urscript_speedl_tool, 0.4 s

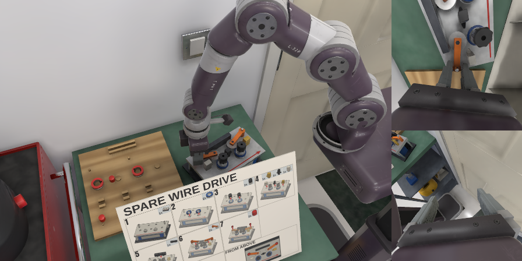R 678 696 861, -66 74 9, 23 9 97, 94. L 5 791 549, 1 100 0, 16 0 -99, 24. Base. Camera 884, 0 77 63, 100 0 0

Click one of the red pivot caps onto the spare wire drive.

speedl(in_tool([-0.001, 0.000, -0.001, 0.00, 0.00, 0.00]), a=5) # right
rq_move(0) # right
speedl(in_tool([0.005, 0.015, -0.053, -0.08, 0.32, 1.04]), a=5) # left
rq_move(190) # left
set_base([0.000, 0.000, 0.000])
